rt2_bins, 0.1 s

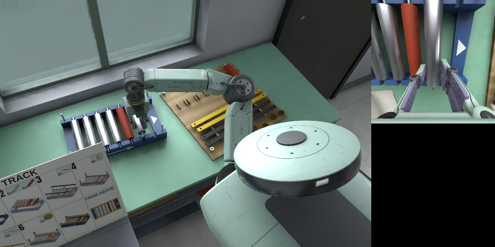R 681 75 73, 0 0 -100, -25 -97 0, 31. Base. Camera 34 403 1083, 44 -39 -81, -60 -79 5

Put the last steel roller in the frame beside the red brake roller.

0 128 128 124 128 128 128 208 128 128 128
